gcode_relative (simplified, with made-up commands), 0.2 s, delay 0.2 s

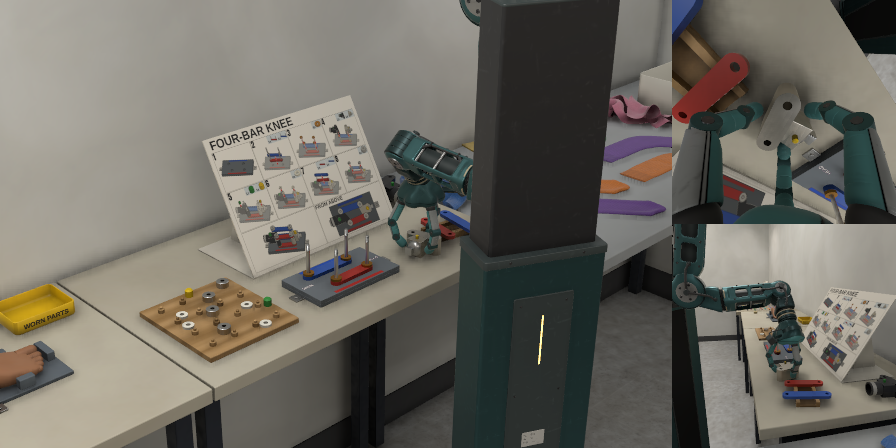R 297 44 27, -1 0 -100, -62 78 0, 56, tips 0 -37 153, 31 18 152, -31 18 153. Base. Camera -1654 836 1052, 87 -27 -42, -30 -95 -1

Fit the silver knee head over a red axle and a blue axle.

G91 G1 X0.0 Y0.0 Z0.0 A0.0 B0.0 C0.0 S40.4
M100 (thumb) 0.0 3.8 0.0
M100 (index) -2.5 -1.4 0.0
M100 (middle) 3.2 -1.9 0.0
